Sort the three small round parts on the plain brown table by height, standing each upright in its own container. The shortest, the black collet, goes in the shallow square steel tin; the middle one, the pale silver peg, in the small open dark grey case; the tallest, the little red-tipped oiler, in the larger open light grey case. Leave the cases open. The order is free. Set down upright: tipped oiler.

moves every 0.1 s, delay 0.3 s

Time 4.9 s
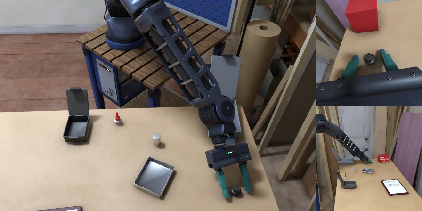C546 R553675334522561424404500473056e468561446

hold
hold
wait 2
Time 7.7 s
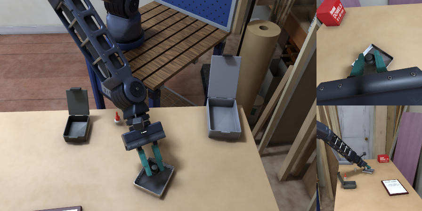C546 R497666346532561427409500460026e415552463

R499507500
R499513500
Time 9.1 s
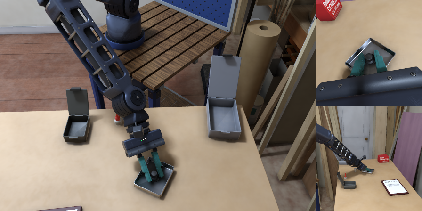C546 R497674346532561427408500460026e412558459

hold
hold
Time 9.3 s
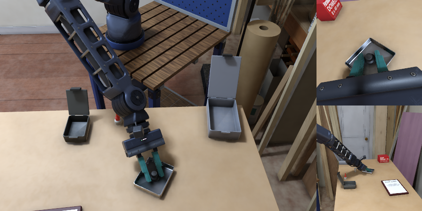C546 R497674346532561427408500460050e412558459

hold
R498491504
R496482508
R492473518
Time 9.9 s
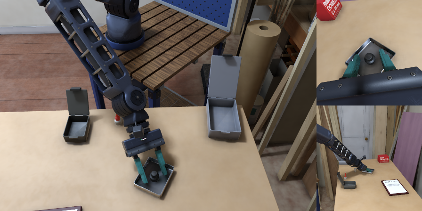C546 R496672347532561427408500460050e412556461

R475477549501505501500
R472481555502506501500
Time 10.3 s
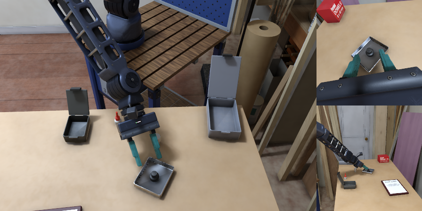C546 R491663359530561427407500462050e410545473

R469488560502508501500e499466553
R469489560502508501500e501467554
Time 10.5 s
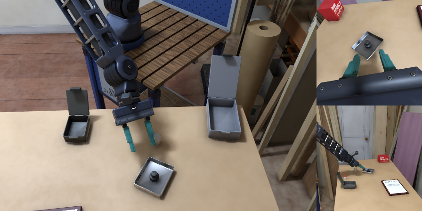C546 R486660369527562427406500466050e409539481

R469491559502508500500e502470554
R469494557502508500500e502474552
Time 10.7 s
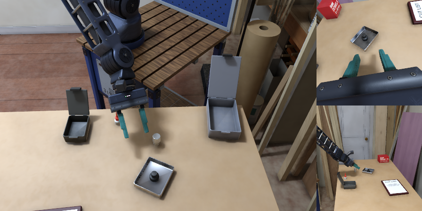C546 R481658379523563426404500471050e408533490

R470497554502507500500
R473502546502506501500
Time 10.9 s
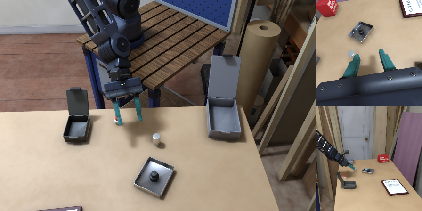C546 R476656389519564425403500475050e408528499

R477508538502504501500
R484514523501503500500
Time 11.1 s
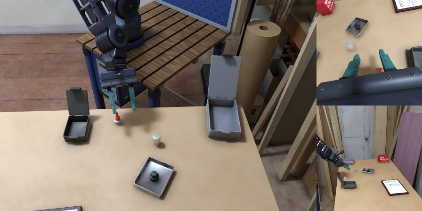C546 R470655399516565425402500479050e408524508

R490518510501502500500
R496514501
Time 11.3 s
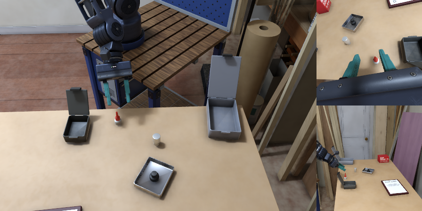C546 R466656406513566426402500482050e408522513

hold
hold
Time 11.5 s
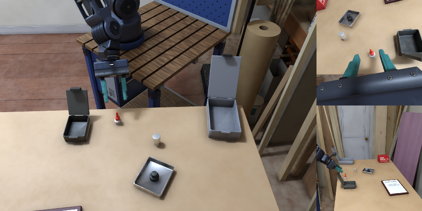C546 R464659409512566426401500484050e405524513

hold
hold
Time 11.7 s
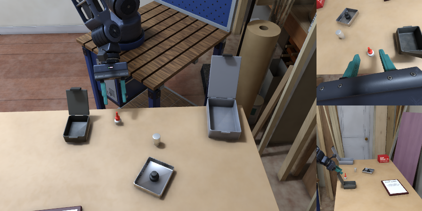C546 R464661409512566426401500484050e404525511

R501507495500501500506
R503515489
R504523484
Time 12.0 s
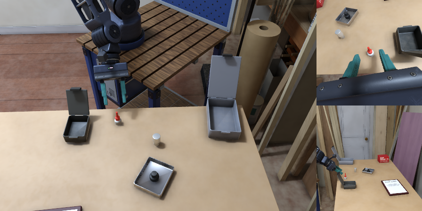C546 R464661409512566426401500484050e404525511

R504525482
R503524483
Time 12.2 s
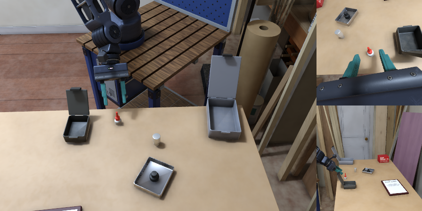C546 R464663407511566426401500485056e403527508

R502522486
R502517489
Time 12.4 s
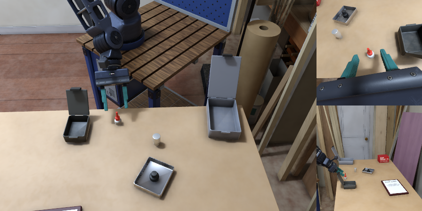C546 R465667404511566426401500485056e400531502

R502513491
hold
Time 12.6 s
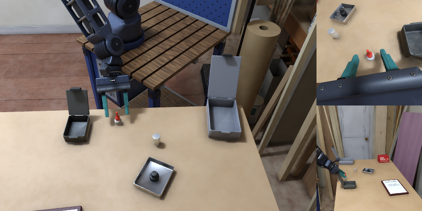C546 R465671402511566426401500485056e398535496

hold
hold
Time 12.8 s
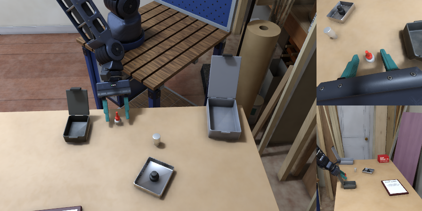C546 R465674400511566426401500485056e397538493

R500500500
hold
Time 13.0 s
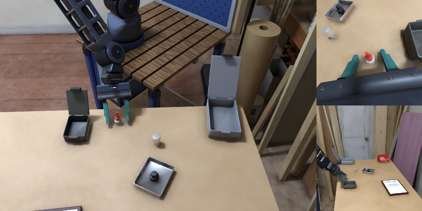C546 R466675399511566426401500485056e396539492

R500500500500500500463
hold
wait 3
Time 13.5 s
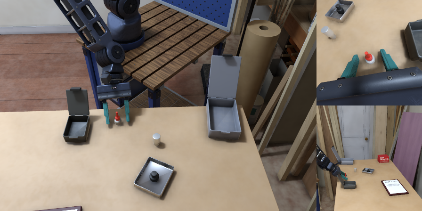C546 R465675399511566426401500485056e396539492

hold
hold
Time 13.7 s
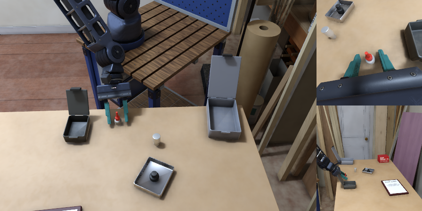C546 R466675399511566426401500485025e396539492

hold
R501490500500500500492
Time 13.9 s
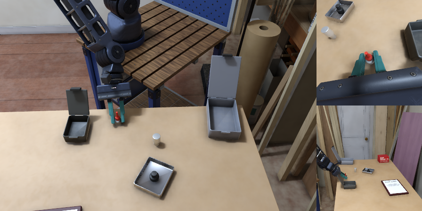C546 R466675399511566426401500485022e396539492

R505480500500499500500
R516471500500496500500
R530470500500492500500
R548473500500486500500
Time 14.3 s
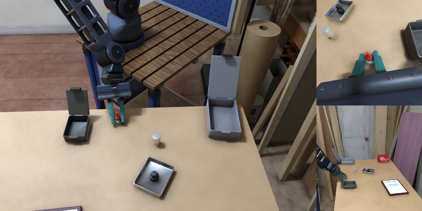C546 R466673399511566426401500485022e398537494

R560476500500481500500
R567481500500478500500
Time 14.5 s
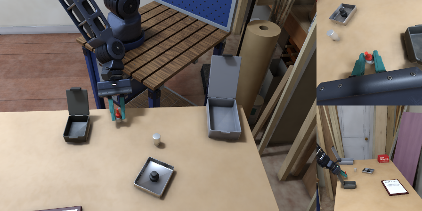C546 R468668399513566426402500483022e402532497

R568484501500476500500
R566487501500476499500
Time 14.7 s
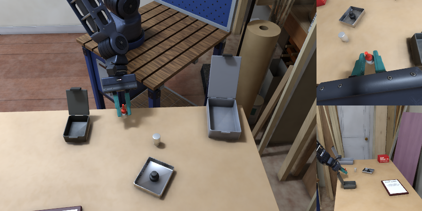C546 R477664399519566427403500475022e406530498

R564487501500475499500
R562489502500475499500
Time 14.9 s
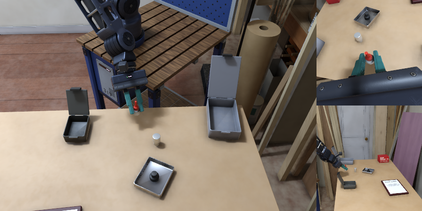C546 R488660399528566431407500462022e409530496

R562490502500475500500
R562491502500476500500
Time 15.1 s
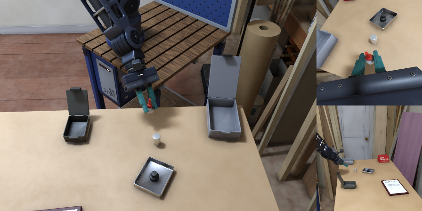C546 R500658399538566435414500449022e410531493

R562493503500476500500
R563494503500475500500
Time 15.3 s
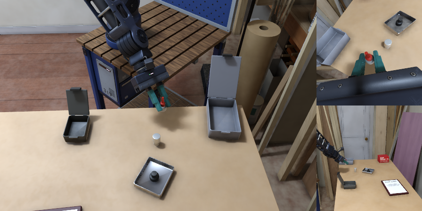C546 R510656399547566442422500437022e411532490

R564496503500475499500
R564498503500477499500
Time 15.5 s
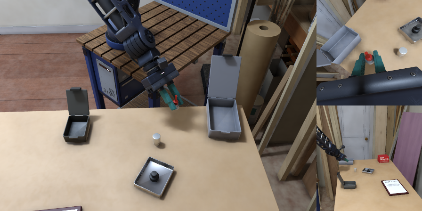C546 R521655399555566449432500427022e414534485

R561502503500479499500
R555507503500482500500
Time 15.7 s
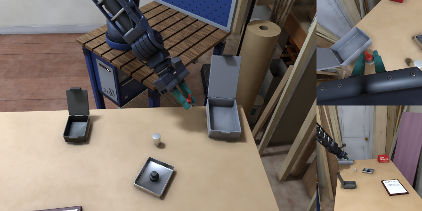C546 R531654400561566457443500418022e417536480

R545512502500485500500
R531516501500490500500
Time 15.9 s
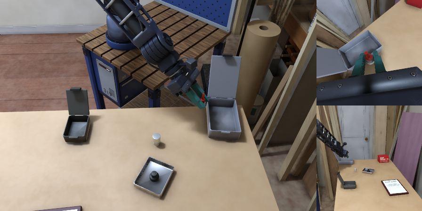C546 R542654400567566466455500411022e421540474

R519517501500494500500
R509513500
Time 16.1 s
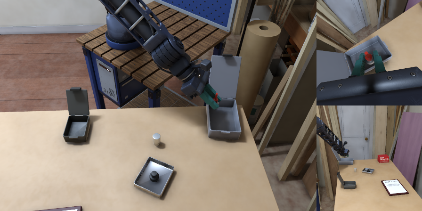C546 R552655400570566474465500406022e426543468

hold
hold
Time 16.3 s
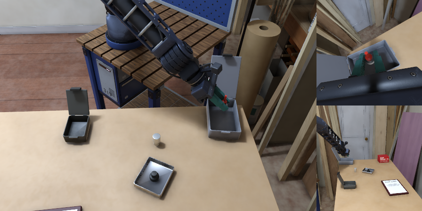C546 R557658401572566478471500404022e428546464

hold
R500508500
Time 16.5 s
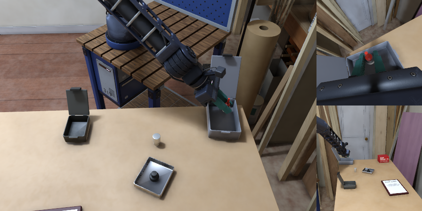C546 R559660401572566479472500404022e428547462

R500517500
R500525500
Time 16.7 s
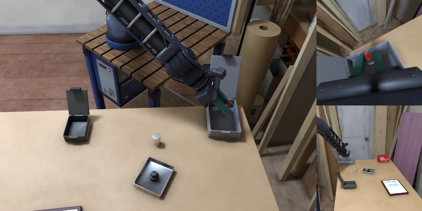C546 R559660401572566479472500404022e428547462

R500525500
R500523500
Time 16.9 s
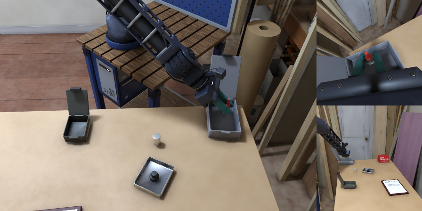C546 R559662401572566479472500404022e428549461

R500520500
R500516500
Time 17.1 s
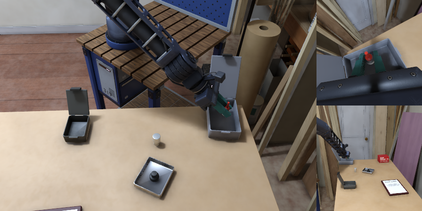C546 R559666401572566479472500404022e428552458

R500511500
R499506500
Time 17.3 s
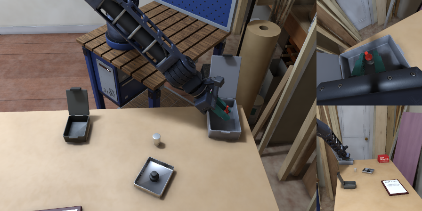C546 R559670400572566479472500404022e427555456

hold
hold
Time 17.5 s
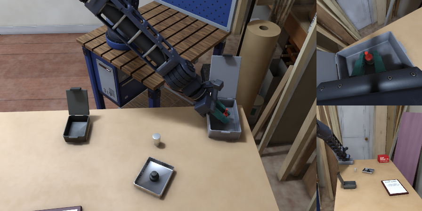C546 R559673401572566479472500404022e427557454

hold
R500500500500500500524
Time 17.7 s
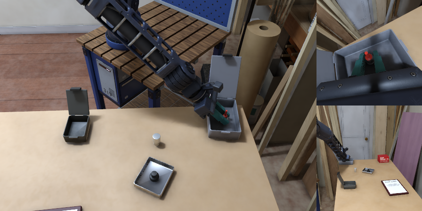C546 R559674401572566479472500404022e427557454

hold
hold
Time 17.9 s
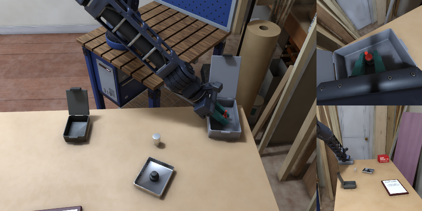C546 R558674401572566479472500404022e427557454

hold
hold
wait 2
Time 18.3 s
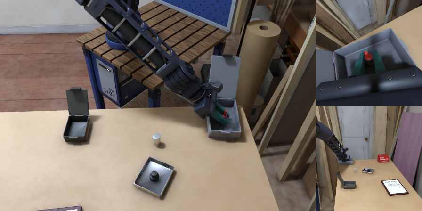C546 R558674401572566479472500404036e427557454

hold
R497491501
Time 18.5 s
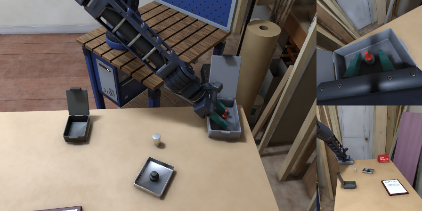C546 R558674401572566479472500404046e427557454

R493482501
R485474500500503500500
R478472498500506500500
R472475496500512500500
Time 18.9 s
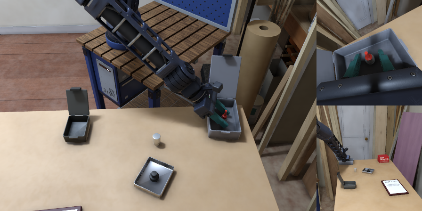C546 R558673401572566479472500404046e426555456

R470480494500517500500
R470486493500521500500
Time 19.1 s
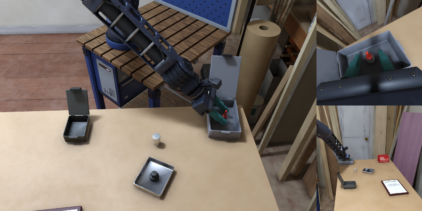C546 R556668401572566478470500404046e424551460

R470489492500523500500e504473528
R470490491500524500500e510473528
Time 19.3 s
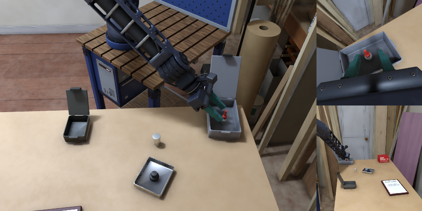C546 R551664400570566473464500407046e422547465

R472491492500524500500e515472527
R472492492500524500500e518474526
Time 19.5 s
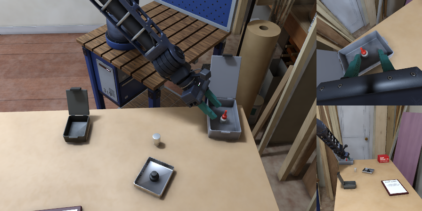C546 R545661399566566464452500412046e422543470

R473493493500524500500e521475525
R473493493500524500500
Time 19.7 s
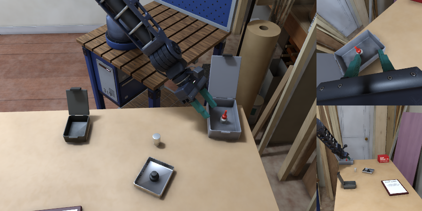C546 R540660397560566455440500420046e424538474

R472494493499524500500
R472494492499524500500
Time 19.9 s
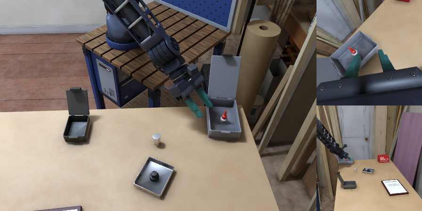C546 R536658396554566447430500429046e428534478

R472495492500523501500
R473495493500523501500
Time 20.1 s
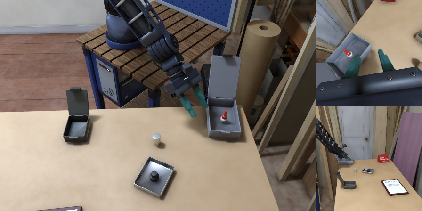C546 R531657395546566440420501440046e431530482

R471496492500524501500
R471497492500524500500
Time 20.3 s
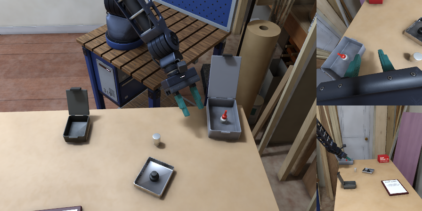C546 R526656394537565434413500451046e435527485

R471498492500524500500
R470499491500524500500
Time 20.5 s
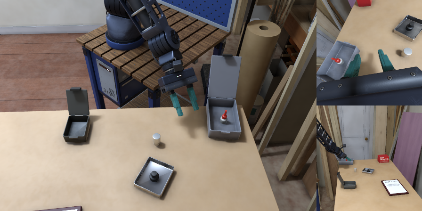C546 R521656393528566430407500463046e440525488

R470501491500524501500
R471504490500523501500
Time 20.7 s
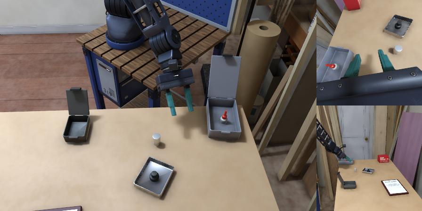C546 R516655391517566427403500477046e443523489

R473507489500521501500
R477510489500519500500
